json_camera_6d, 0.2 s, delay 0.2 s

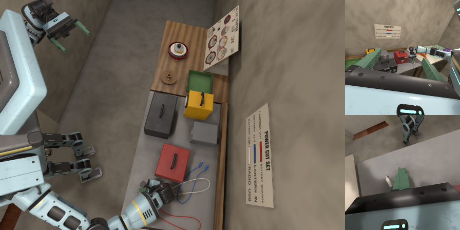R -168 408 984, -66 23 72, 19 -87 46, 0. L -398 -304 751, 74 67 -9, -66 69 -29, 110. Base. Camera 1912, 11 -37 -92
{"right": {"position": [-0.168, 0.408, 0.984], "rotation": [-0.732, -0.432, -0.527, 0.187, -0.871, 0.455], "gripper": 0.000}, "left": {"position": [-0.398, -0.304, 0.751], "rotation": [0.133, -0.279, -0.951, -0.660, 0.691, -0.295], "gripper": 0.110}, "base": [0.000, 0.000, 0.000]}

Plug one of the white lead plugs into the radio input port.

{"right": {"position": [-0.170, 0.406, 0.996], "rotation": [-0.724, -0.402, -0.560, 0.194, -0.899, 0.394], "gripper": 0.000}, "left": {"position": [-0.396, -0.304, 0.751], "rotation": [0.134, -0.279, -0.951, -0.660, 0.691, -0.295], "gripper": 0.110}, "base": [0.000, 0.000, 0.001]}
